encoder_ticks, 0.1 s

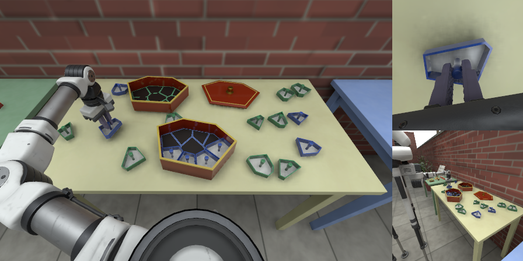R joints -74 88 88 76 93 92 108, 733 360 53, 0 0 -100, -94 35 0, 14. Torso joints 620. Base. Head 0 50. Camera 247 0 588, 65 0 -76, 0 -100 0
1204,3046,3045,2912,3102,3091,3282,14,620,0,0,2048,2049,2615

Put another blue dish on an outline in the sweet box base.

1188,3073,3021,2999,3075,3122,3121,0,620,0,0,2048,2048,2615
